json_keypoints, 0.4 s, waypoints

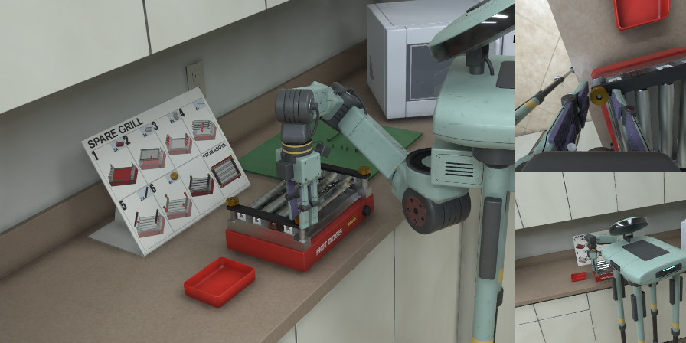R 489 136 135, 0 0 -100, 86 -50 0, 36. Base. Camera 32 1466 894, 35 -84 -42, -93 -35 -7
{"arm": {"points": [489.4, 136.3, 254.9, 465.3, 150.1, 134.9, 513.2, 122.1, 134.9]}, "base": [0.0, 0.0, 0.000]}

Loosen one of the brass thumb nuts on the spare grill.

{"arm": {"points": [489.3, 136.4, 255.1, 480.2, 162.7, 135.1, 497.7, 109.9, 135.1]}, "base": [0.4, 0.3, -0.001]}
